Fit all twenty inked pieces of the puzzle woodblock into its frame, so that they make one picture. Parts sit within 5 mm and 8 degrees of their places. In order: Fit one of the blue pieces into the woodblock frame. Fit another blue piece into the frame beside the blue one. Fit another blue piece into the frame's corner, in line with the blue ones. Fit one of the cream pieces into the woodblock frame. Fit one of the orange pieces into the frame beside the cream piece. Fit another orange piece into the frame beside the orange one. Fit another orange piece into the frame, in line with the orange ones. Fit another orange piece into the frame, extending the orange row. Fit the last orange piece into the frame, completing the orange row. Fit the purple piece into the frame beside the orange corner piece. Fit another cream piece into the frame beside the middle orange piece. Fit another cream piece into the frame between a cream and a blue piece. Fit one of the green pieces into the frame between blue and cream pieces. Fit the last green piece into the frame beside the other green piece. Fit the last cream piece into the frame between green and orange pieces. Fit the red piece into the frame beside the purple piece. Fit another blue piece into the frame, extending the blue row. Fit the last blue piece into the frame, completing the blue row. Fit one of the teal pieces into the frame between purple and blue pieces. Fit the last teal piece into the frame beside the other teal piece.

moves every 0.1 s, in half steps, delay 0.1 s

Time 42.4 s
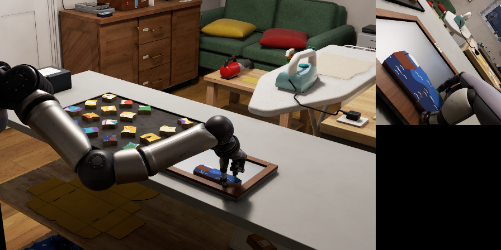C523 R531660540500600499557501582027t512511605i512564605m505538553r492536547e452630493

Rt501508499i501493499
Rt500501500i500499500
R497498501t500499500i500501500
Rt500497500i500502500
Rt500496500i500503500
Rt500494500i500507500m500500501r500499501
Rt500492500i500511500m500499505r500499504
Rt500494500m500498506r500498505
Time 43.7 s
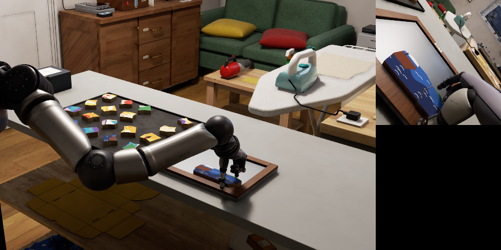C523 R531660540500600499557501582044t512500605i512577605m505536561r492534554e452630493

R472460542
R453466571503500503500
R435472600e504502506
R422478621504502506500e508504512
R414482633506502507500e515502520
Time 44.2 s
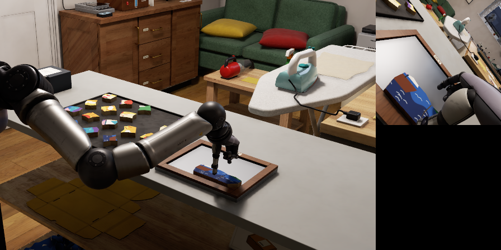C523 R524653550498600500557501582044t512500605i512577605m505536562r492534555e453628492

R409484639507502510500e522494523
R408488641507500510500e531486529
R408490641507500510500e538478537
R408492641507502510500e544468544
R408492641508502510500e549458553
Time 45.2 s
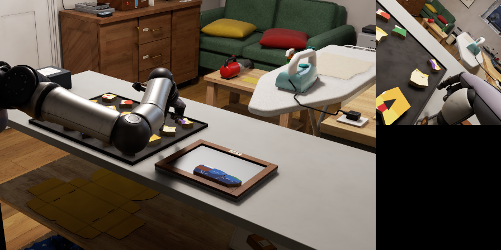C523 R487649609486599509559501581044t512500605i512577605m505536562r492534555e470612511

R412500638510504511500e510338649
R408500641508504510500e487370665
R405502644508502510500
R402502645510500511500
R402504645510500511500
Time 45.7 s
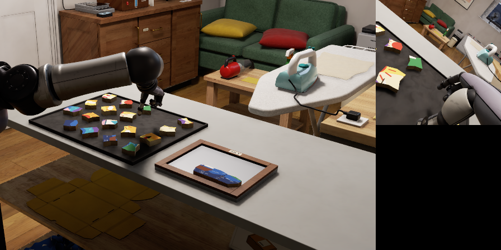C523 R469649638479597515561501579044t512500605i512577605m505536562r492534555e472582542

R403504643510502511500
R406504642508502510500
R409506639509502509500
R413506630507502508500e425532613
R420508620508502506500e427544599
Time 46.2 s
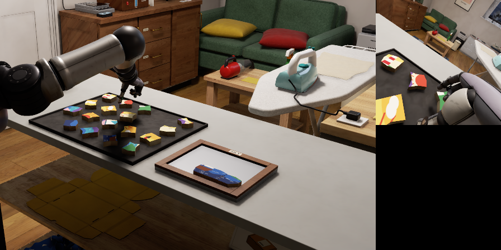C523 R449651668472594520561501579044t512500605i512577605m505536562r492534555e459578573

R428508606506500505500
R439510593
R446510581505500504500
R455512567
R466514552504502502500
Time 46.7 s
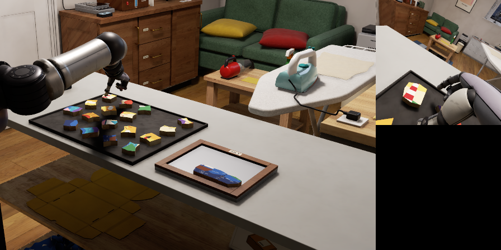C523 R435653690469592523562501579044t512500605i512577605m505536562r492534555e444588591

R476518535
R485518519
hold
hold
hold
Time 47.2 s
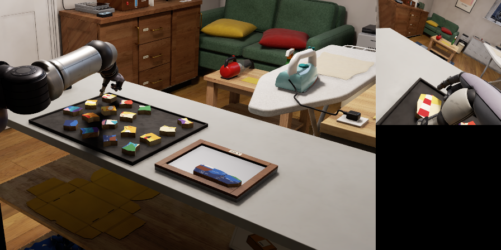C523 R430657698468592525562500578044t512500605i512577605m505536562r492534555e436595597

hold
hold
hold
R497498497
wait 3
R499508497t500501500i500498500
R501518498500498500500t500504500i500496500
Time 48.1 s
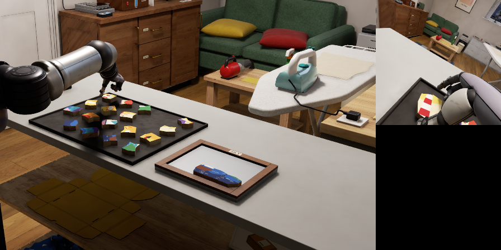C523 R430657698468591525562500578044t512500605i512577605m505536562r492534555e436595597

R499526497i500495500
R498524499t500503500i500495500
Rt500503500i500495500
R498506499t500503500i500495500
Rt500503500i500495500
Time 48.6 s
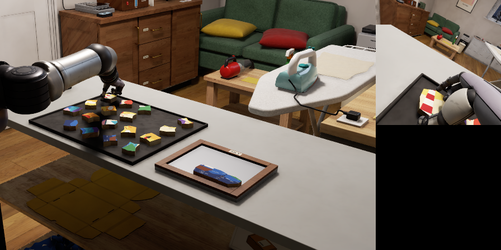C523 R430662698468591525562500579036t512505605i512571605m505536562r492534555e435598597

Rt500503500i500495500
Rt500503500i500495500
Rt500504500i500495500
Rt500499500i500499500
Rt501504500i501496500
Rt501509499i501491498m500500498r500500498
R499496497t501512499i501488498m500500497
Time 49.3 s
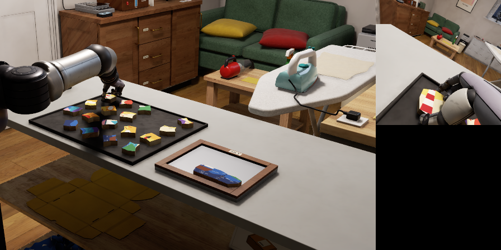C523 R430662698468591525562500579030t512508605i513564606m505536562r492534555e435598597

R498480499r500500497
R502464496t500513499i501488498m500500497
R514450478r500500498
R533448456500502500500m500500497r500500498e557446460
R560452424
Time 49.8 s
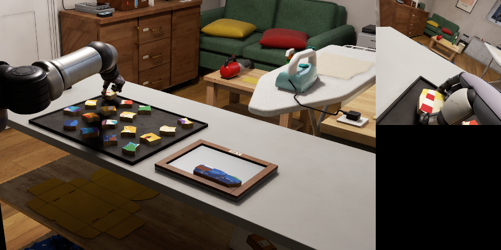C523 R430658697468591525562500579028t512509605i512563605m505537558r492534552e437594596

R580460400500504500500t501513499m500500497r500500498
R593470381
R598476375500504500500m500500498r500501498e595458385
R600482370499504502500e591476374
R603486369499504502500e583490368
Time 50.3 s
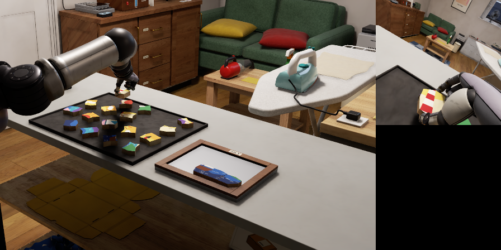C523 R447650678469591526564500577028t512509605i512563605m505537554r492534549e455581579

R603488369500504500500m500501499r500501499e572502364
R603490369498506499500e561514359
R605492369498506499500
R605492369498506499500
R604494371500506500500
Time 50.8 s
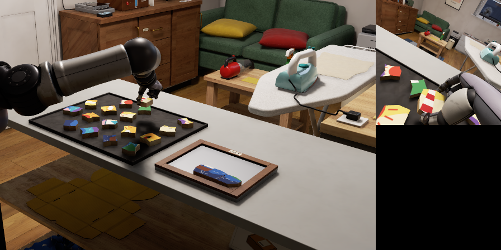C523 R469647650470591527567500575028t512509605i512563605m505538553r492536548e471582550

R602496370500506500500
R601498372499506502500
R601500372497506501500
R601502372498506499500e471624399
R604502371498506499500
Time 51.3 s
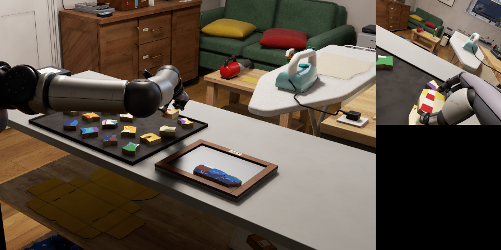C523 R491646623471591529570500572028t512509605i512563605m505538553r492536548e473601520

R607502368498506499500
R607502368498506499500
R607504368500506500500
R606506370500506500500
R602506375498506499500e488520488
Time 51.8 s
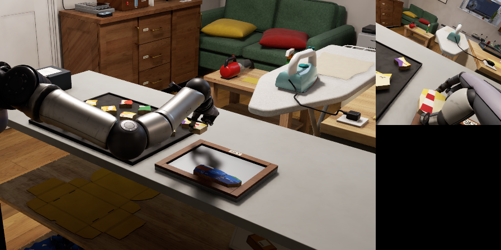C523 R513647595472591530573500569028t512509605i512563605m505538553r492536548e466618506

R595508380498506499500
R588508392
R579510402500504500500
R569510415
R560510426
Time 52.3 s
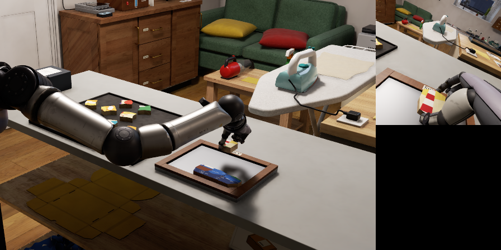C523 R534649571473591531575500566028t512509605i512563605m505538553r492536548e465620505

R549512439498502499500
R542514451
R526518466
R516518479
R507514490
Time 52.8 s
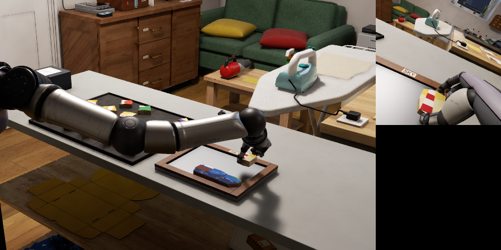C523 R545653557473591531576500565028t512509605i512563605m505538553r492536548e468616509

R502506496499502497500
hold
hold
hold
R497498501
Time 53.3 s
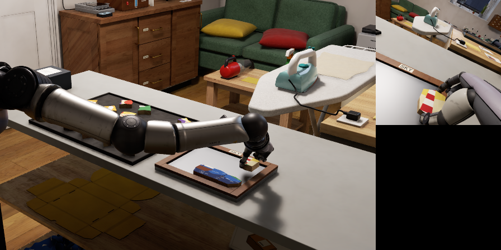C523 R546655556474591531576500565028t512509605i512563605m505538553r492536548e468616510

hold
hold
R497498503
hold
hold
R497498503
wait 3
R497500503499500502500
R498502504
R498504504
R497506501
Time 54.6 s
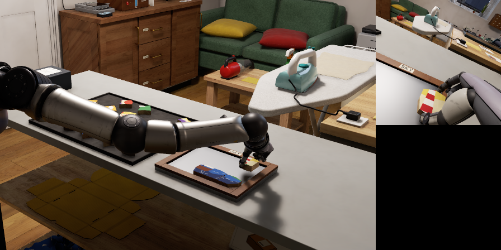C523 R546655557473591531576501565028t512509605i512563605m505538553r492536548e468615510

R496508500
R496510500
R497510501
R497510501e504492502
R497510501
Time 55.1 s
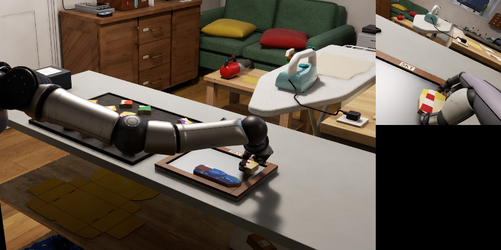C523 R546657557473591531576501565028t512509605i512563605m505538553r492536548e468616510

R498510499
R499510497
R501508498
R501506498
R500504500
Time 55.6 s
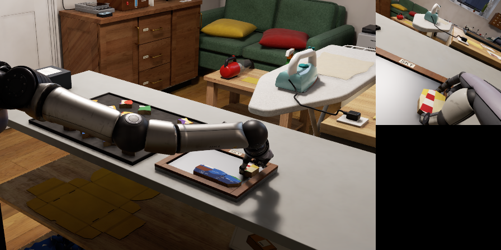C523 R546660556473591531576501565028t512509605i512563605m505538553r492536548e469615511

hold
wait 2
R496498500t501510499i501491498
Rt500503500i500497500
Rt500499500i500501500
Rt500498500i500502500
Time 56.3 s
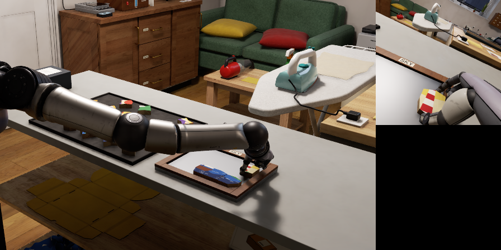C523 R546660556473591531576501565029t512509605i512563605m505538553r492536548e469615511

Rt500497500i500503500
Rt500496500i500504500
Rt500489500i500514500m500499504r500499503
Ri500515500m500498506r500499504
Rt500494500m500499507r500499505
Rt501499500m500500505r500499505
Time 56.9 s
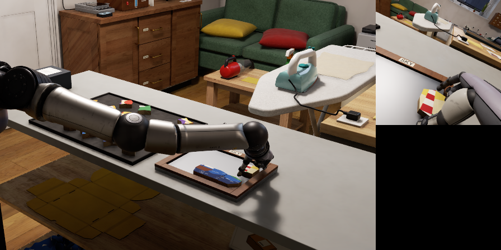C523 R546661556473591531576501565046t512498605i512577606m505536556r492535550e469615511

R497496501m500501504
R497482501
R491470505500502500500r500500501
R472460518496508498500
R450458533495518498500
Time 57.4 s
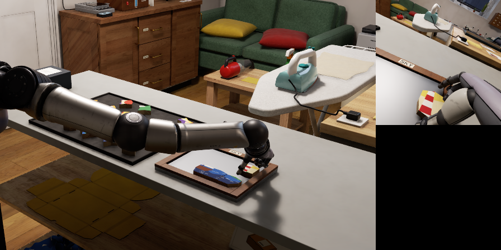C523 R546658556473591531577501564050t513497605i512581605m505537562r492534555e469614511

R426458548492530494500e453528420
R408462559491540491500e451524423
R390470574486552492500e458512437
R376476585482562492500e477496463
R371482593479570493500
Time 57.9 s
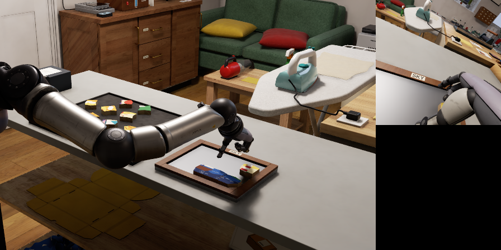C523 R532651566483594529589502546050t513497605i512581605m505537562r492534555e460618496

R370488595479576493500
R372492594478578495500
R376496591479578497500
R382500587480574500500
R387502581479570502500
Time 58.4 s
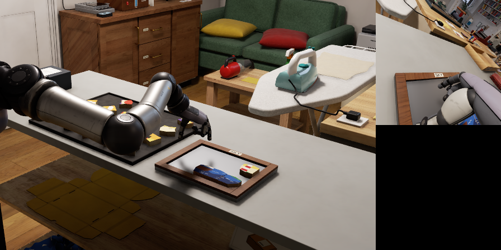C523 R506649585500598517600501494050t513497605i512581605m505537562r492534555e467610504

R395506573481562503500
R404506567485552504500
R416510561489542506500
R426514552491534505500
R437518544493526506500
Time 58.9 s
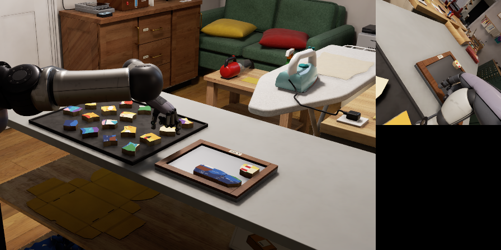C523 R485651600503600504588500453050t513497605i512581605m505537562r492534555e474592536

R449520536496520505500
R463520525497514503500
R478522514
R489516506
hold
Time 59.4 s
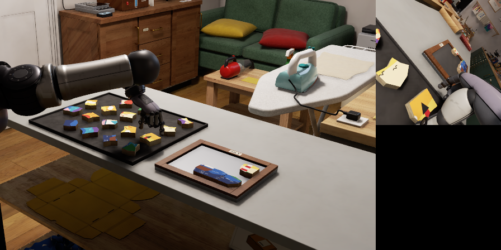C523 R475656607500600500580500440050t513497605i512581605m505537562r492534555e471588552

hold
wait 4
R499498497
hold
hold
hold
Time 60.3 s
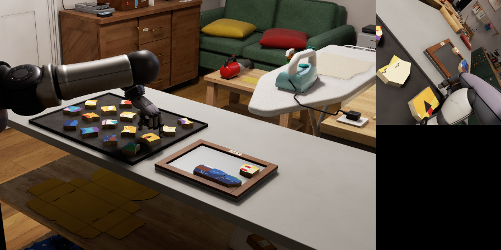C523 R474657607500600500580500440050t513497605i512581605m505537562r492534555e471589552

R500508500t500501500i501498500
R500520500t500504500i501496500
R500526500i500496500e502514501
R498526499t500503500i500496500
R498516499t500503500i500496500
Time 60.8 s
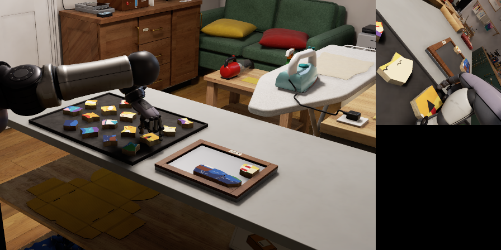C523 R475660607500600500580500440044t513501605i513577605m505537562r492534555e471590553

Rt500503500i500496500
Rt500503500i500496500
Rt500503500i500496500
Ri500496500
Rt500503500i500496500
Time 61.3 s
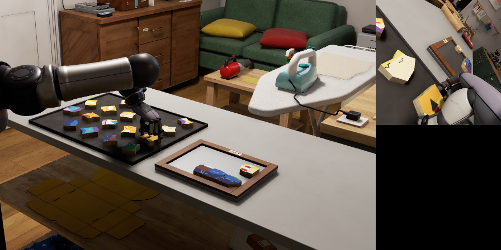C523 R475662607500600500580500440037t513505605i513571605m505537562r492534555e471591553

Ri500495500
Rt500501500i500498500
Rt500505500i500494500m500500499r500500499
R498496499t500510500i500490499m500500497r500500497
R498484499t501511500i501490499
R501468498t500513499i501489498m500500497
R515450491i501489499m500500497r500500498
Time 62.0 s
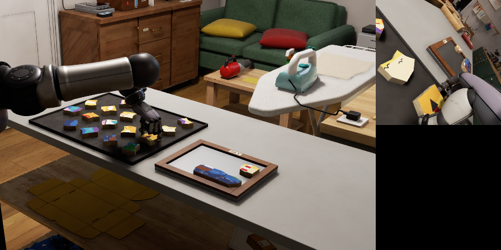C523 R475661607500600500580500440034t513506605i513568605m505537560r492534553e471591553

R533440480r500500498
R565442463500496500500m500500497r500500498
R593452450500494500500
R618464437500492500500t501511499m500500498r500500498
R630474431500490500500m500500498
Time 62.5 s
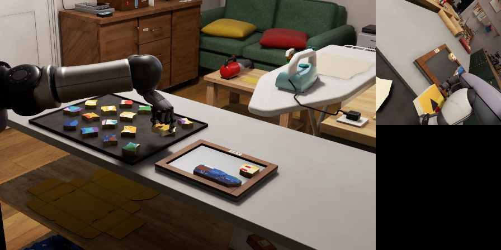C523 R486650601500600500581500442033t512507605i512568605m505537555r492534550e473589543

R634482426500490500500
R635488424500488500500i501488499m500501498r500501499
R636494425499488497500
R636498427499488497500
R630502431499490497500r500501499
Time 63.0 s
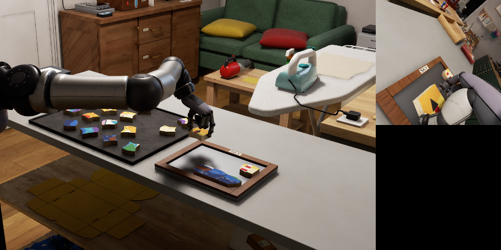C523 R515647585499600500586501449034t513507604i512568605m505538553r492535548e474596525

R622504434501490498500
R610506440501490498500
R601508446
R587512453499494497500
R576514462499496497500
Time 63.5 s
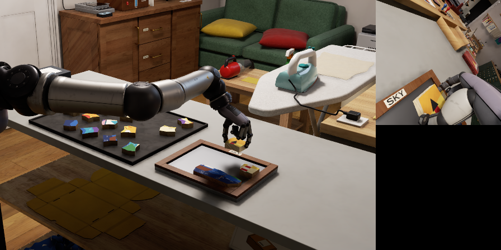C523 R540649572499600500589501454034t513507604i512568605m505538553r492536547e473599521

R562516469499496497500
R548518476
R532522483501498498500
R517522490
R506516496
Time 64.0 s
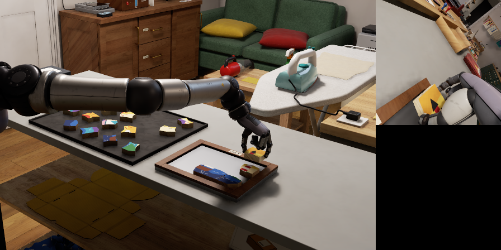C523 R551653566500600500590500457034t513507604i512568605m505538553r492536547e474597525

R500506500
hold
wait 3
R496500498498502499500
R496502498
R496506498
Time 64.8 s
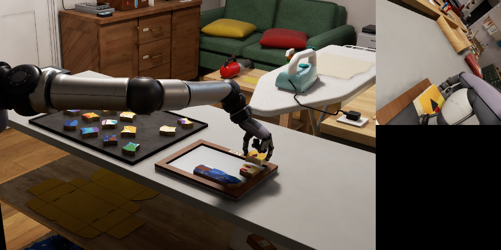C523 R552655566500600500590500456034t513507604i512568605m505538553r492536547e474597526

R497506501
R497506501
R496508498
R495508498
R494510495
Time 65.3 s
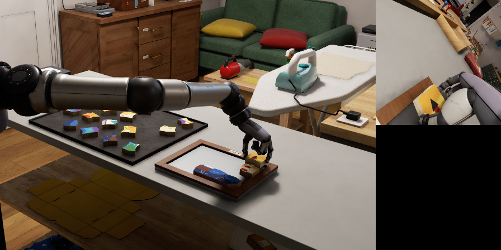C523 R552656565500600499590499456034t513507604i512568605m505538553r492536547e474597526

R495510498
R496510498
R497510501
R499508502
R499506502
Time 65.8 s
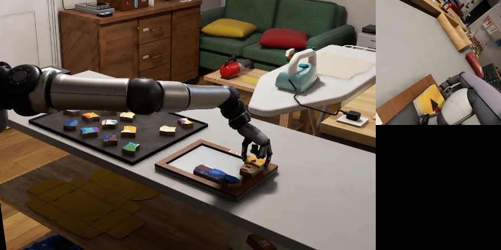C523 R551659565500600499590499456034t513507604i512568605m505538553r492536547e474598526

hold
R498500499
hold
hold
Rt500507500i501493499
Rt500501500i500499500
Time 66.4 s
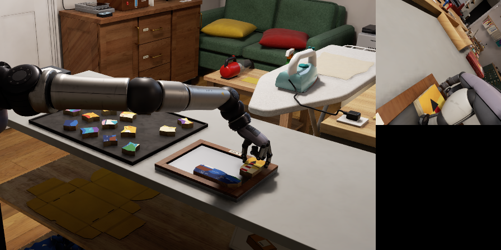C523 R552660565501600499590499456034t512507604i512568605m505538553r492536547e474598527

Rt500499500i500501500
Rt500498500i500503500
Rt500497500i500504500
Rt500494500i500508500m500500501r500500501
Rt500492500i500513500m500499505r500499504
